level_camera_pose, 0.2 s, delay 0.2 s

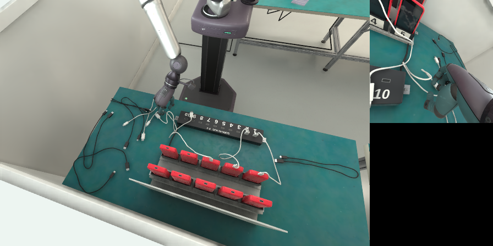R -129 717 434, -4 100 -7, -67 -8 -74, 8, tips 17 31 106, 18 64 108, 6 44 74, -10 40 66, -21 39 60. Base. Camera 754, -5 89 45, 100 6 0
R468679358496600493433492426008t500500500i500500500m500500500r500500500l500500500 B500500500

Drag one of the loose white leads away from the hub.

R465689358495600493430491430008i499500499m499500501
